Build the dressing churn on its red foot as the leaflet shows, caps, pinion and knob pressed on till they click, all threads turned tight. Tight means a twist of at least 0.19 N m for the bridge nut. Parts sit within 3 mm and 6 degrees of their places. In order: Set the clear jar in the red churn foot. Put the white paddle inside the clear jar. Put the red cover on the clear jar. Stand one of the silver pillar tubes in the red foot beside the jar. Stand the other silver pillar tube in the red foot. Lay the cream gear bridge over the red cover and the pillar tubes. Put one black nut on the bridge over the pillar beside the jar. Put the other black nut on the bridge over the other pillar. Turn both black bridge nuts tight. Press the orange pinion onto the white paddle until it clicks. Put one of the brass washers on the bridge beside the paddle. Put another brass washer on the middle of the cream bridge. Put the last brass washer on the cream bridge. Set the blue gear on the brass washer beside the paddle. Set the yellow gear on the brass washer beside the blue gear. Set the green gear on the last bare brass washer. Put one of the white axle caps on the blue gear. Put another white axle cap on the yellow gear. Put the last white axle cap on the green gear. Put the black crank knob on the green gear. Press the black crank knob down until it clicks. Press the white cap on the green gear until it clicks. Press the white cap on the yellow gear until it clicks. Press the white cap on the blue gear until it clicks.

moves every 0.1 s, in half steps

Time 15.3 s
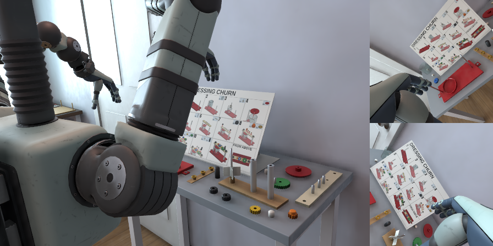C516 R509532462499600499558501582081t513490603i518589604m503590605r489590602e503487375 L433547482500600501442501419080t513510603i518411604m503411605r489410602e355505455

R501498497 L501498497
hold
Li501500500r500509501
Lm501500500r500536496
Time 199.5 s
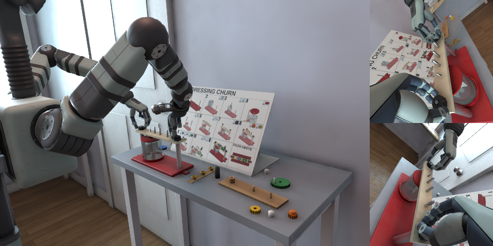C516 R484585498499600500474500596010t520530602i520548604m505558604r492536547e478500415 L448584539502600499403502524023t518478604i519440606m504444605r492464547e359508554

R506498498500452500500t490480502i501516501m500509501r500499504 Lt497507500m501492500r500501504
R504498499499424498500t491483501i500517501r500498505 Lt496505501i501497500m501492500r500501504
R501498502499404498500t497495501m500503501r500499505 Li501501500m501496501r500501505
R501500502500396500500t501502500i500503500r500499504 Lt497501501m500500501r500501504
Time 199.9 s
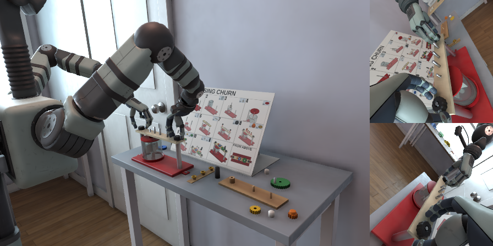C516 R486584498500600499429500571042t510510604i520565605m505566605r492534552e481503423 L449584538502600499403502525036t515484604i520436605m505436605r492466552e359508553

R500500500500398500500t502505500i500498500m500498500r500500503 Lt498500500r500501504
R499502498500414500500m500497500 Lm500501500r500500502
R499504498500438500500
R498504497500466500500m500499500
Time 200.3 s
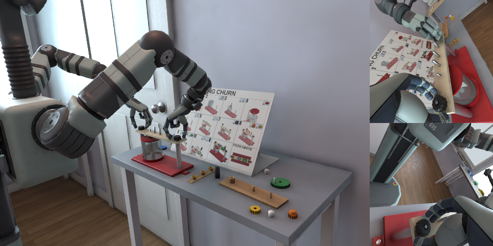C516 R486585499500600500401500515035t512515604i520563605m506563605r492534555e480507439 L449584539502600499403502525035t513484604i520437605m505437605r492466555e359508553

R498502497500488500500
hold
R499500498
L499498498
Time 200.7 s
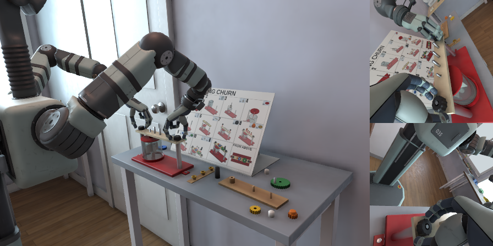C516 R486586499500600500400500509035t512515604i520563605m506563605r492534555e479507441 L448584539502600499403502524035t513484604i520437605m505437605r492466555e359508553

hold
Rm500498499
Rt500504500i500496500m500497499
Rt501506499i500498500m500497499
Rt501500500i500501500m500500501
Rt500501501i500499501m500499501
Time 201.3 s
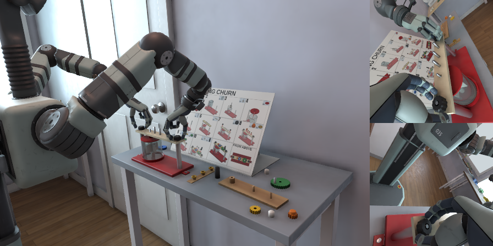C516 R486586499500600500400500509029t513519604i520561605m506560604r492534555e479507441 L449584539502600499403502524035t513484604i520437605m505437605r492466555e359508553

Rt501510498i499494499m500495499r500500499
Rt500499500i499500500m500499500r500500501
Rt500499500i500499500
Rm500500501r500500501
Rt500499500i501496500m500495500
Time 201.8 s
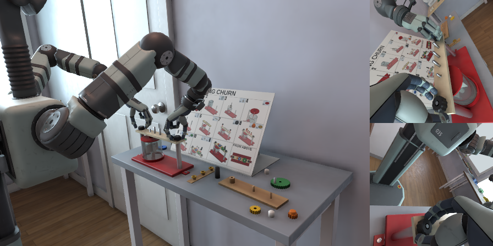C516 R486586499500600500400500509028t513519604i520560605m506559605r492534556e480507441 L449584539502600499403502525035t513484604i520437605m505437605r492466555e359508553

Ri500495500
Ri500495500m500494500
Ri500495500m500499500
Rt500503500i500499500m500498499
Rt501516496i499493497m499492496r500500498
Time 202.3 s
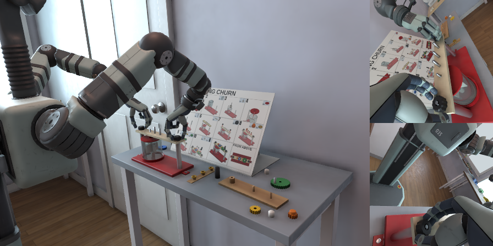C516 R486586499500600500400500509023t513519604i520555606m506554605r492534556e479507441 L448584539502600499403502524035t513484604i520437605m505437605r492466555e359508553

Rt503528491i498487495m499487494
Rt503531488i497484494m499485493r500500497
Rt503530488i497484494m499484493
Rt503530487i497483494r500500498
Rr500500498
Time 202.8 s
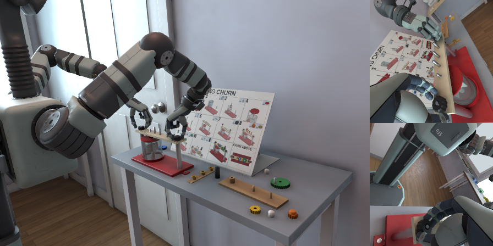C516 R486586499500600500400500509018t512523604i519554605m503553605r492534553e480508441 L449584539502600499403502525035t513484604i520437605m505437605r492466555e359508553

Rr500500498
hold
R497498499500518500500r500500498
R497498499500538500500
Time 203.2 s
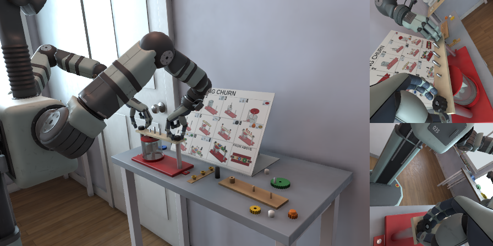C516 R486586499499600499402499518018t511523604i519554605m503552605r492534550e480507440 L449584539502600499403502525035t513484604i520437605m505437605r492466555e359508553

R499498498502544499500
R499498498502540499500r500501498
R498498501500534500500e509500467
R499500503500528500500m501483492
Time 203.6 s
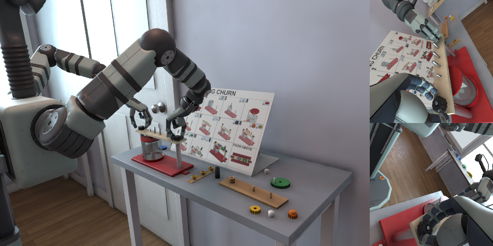C516 R486586498499600500410499544017t506523603i520552605m503553605r492535548e481506432 L448584538502600499403502525035t513484604i520437605m505437605r492466555e359508553

R501498502500518500500t511530487r500501499
R501498502
hold
hold
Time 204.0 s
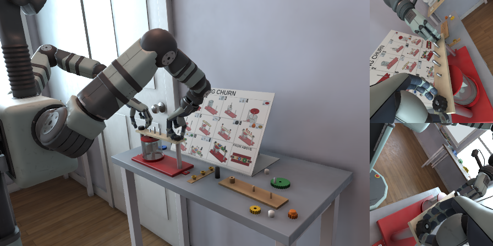C516 R486586499499600500413499548016t508523603i520553605m502550604r492536547e482506430 L449584539502600499403502524035t513484604i520437605m505437605r492466555e359508554

Rt511530487i497483493m503488493
hold
R498498497500506500500
R496498493500518500500
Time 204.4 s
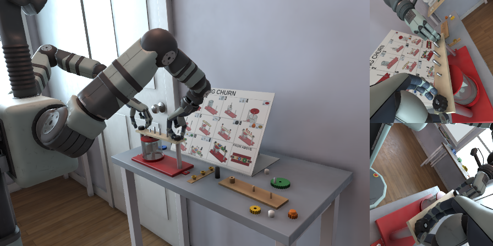C516 R486586500499600500414499552017t510523604i519554605m506551605r492536547e482506430 L449584539502600499403502524035t513484604i520437605m505437605r492466555e359508553

R496498491500526500500
R496498491500526500500
R494498492498518501500
R496498493498510501500
